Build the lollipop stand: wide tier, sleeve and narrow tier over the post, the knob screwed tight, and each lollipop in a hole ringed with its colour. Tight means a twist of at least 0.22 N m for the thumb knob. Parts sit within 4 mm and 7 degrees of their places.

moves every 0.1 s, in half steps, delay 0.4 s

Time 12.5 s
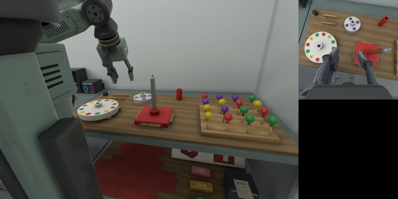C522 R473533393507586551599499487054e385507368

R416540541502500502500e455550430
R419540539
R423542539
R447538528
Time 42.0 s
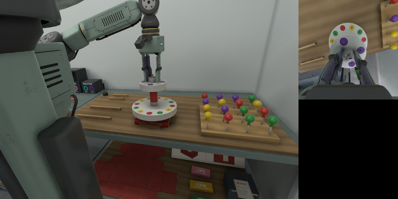C522 R504535394500600500583500445034e419504389

R500490500
R500470500
R492452510500494500508
R477446529500482500500
R458466552500470500500e475482479
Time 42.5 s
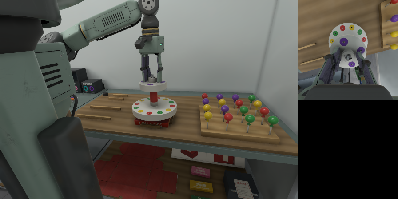C522 R504535394500600500583500445046e419504389

R441496570500462500500
R431518579500460500500
R429530579500460500500
R429532577500460500500
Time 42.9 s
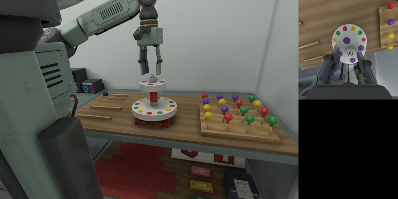C522 R502527396500600500586500450053e419500387

R427534575502460502500
R423536575502460502500
R423538573502460500500
R425538571500462500500
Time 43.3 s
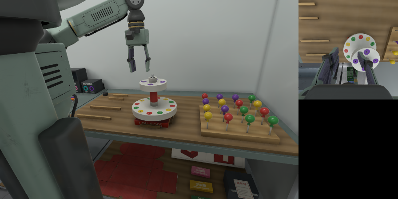C522 R489529412500600499597499475054e410502384

R427536571500462500500
R427538573502460500500e482512495
R427538571502462502500
R427538571502462502500
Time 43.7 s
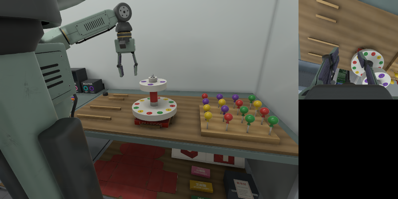C522 R474536428500600500600500504054e402506382

R427540573500462500500
R427540575500462500500
R429536575502464500500
R431534575502464502500
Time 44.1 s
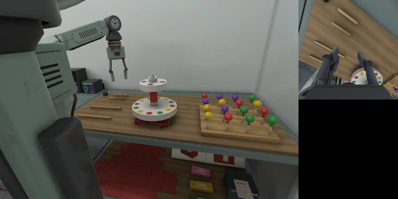C522 R459544443500600500595500531054e398510381

R429534575502464502500
R429536575502464502500
R433538571502466500500
R446538558502472500500
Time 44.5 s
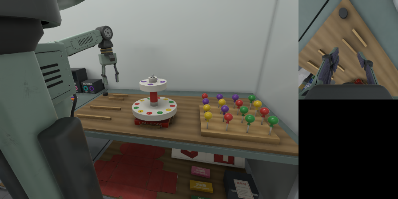C522 R443552458501600499583500555054e399514383

R465538539502482502500
R485528521
R496518508
R500506504502500500500
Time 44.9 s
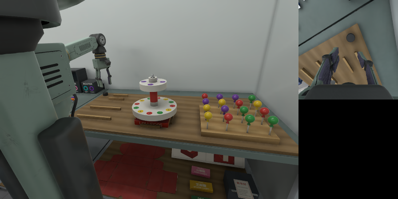C522 R429559473501600499567500575054e405519389

hold
R500500500
hold
hold
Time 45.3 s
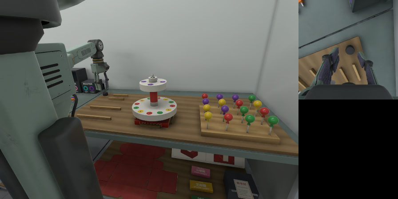C522 R424566478500600499560500580054e408522391

R506514502
R510530506
R508542506
R504542502500502500492
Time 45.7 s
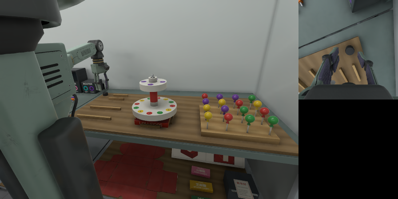C522 R424566479500600500560500580054e408522391

R502534500
R500520500
R500510500
hold
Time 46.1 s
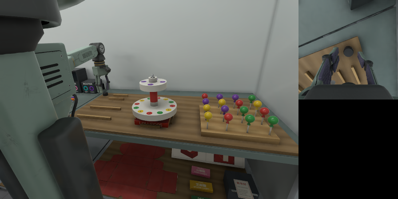C522 R425571479500600500560500580054e408524392

hold
R500500500500500500474
hold
hold
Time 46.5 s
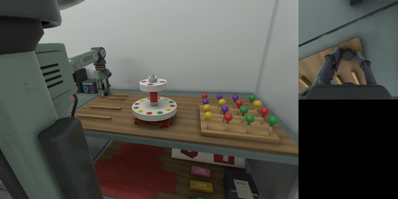C522 R425576479500600500561500579046e406527392

hold
hold
hold
hold
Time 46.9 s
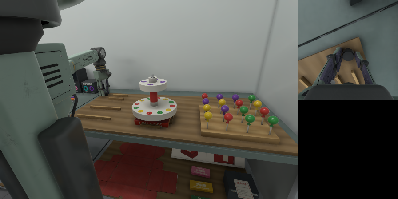C522 R425576479500600500561500579034e406527392

hold
R502478498500498500500
R510456490500492500500
R533442467500474500500
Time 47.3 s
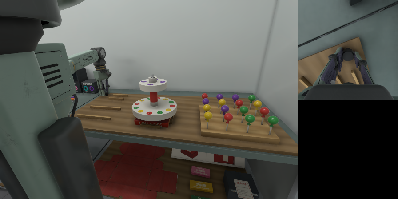C522 R425576479500600500561500579032e406527392

R554444442500454500500
R569450427500446500500
R575454421498444500500
R577456419498446498500
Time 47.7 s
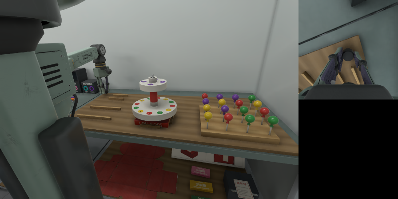C522 R427570478500600500557500582032e406525391

R577456419498446498500
R575454419498444498500
R575454421498444498500
R575454421498444498500
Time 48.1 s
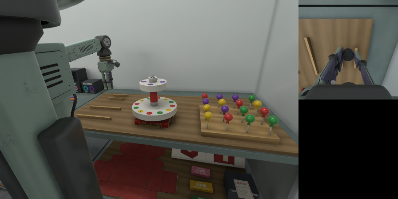C522 R440560463499600501523499597032e399517385

R577454421498444500500
R577454421498442500500e514468491
R579456421500442498500e516476497
R577458421500444498500e518488505
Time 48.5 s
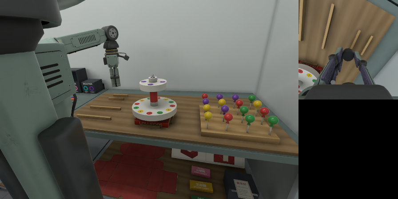C522 R456551446500600501484499599032e397509380

R579456419498442498500e526480505
R577456419498442500500e532484511
R577456419498442500500e539488517
R577456419500444500500e543488518
